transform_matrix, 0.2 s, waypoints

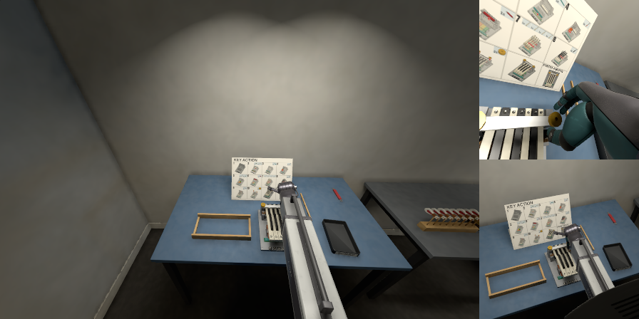R 699 -75 114, -7 5 -100, 83 -55 -9, 34, tips 15 23 122, 24 72 123, 6 72 122, -8 31 78, -18 32 70. Base. Camera 43 173 872, 83 2 -56, 3 -100 0
matrix: 0.551 0.831 -0.073 0.699 0.834 -0.548 0.053 -0.075 0.004 -0.090 -0.996 0.114; gripper: 0.034; thumb: 0.015 0.023 0.122; index: 0.024 0.072 0.123; middle: 0.006 0.072 0.122; ring: -0.008 0.031 0.078; little: -0.018 0.032 0.070
base: 0.000 0.000 0.000

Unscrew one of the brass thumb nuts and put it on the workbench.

matrix: 0.865 0.499 -0.044 0.699 0.501 -0.863 0.063 -0.075 -0.007 -0.076 -0.997 0.116; little: -0.018 0.033 0.071
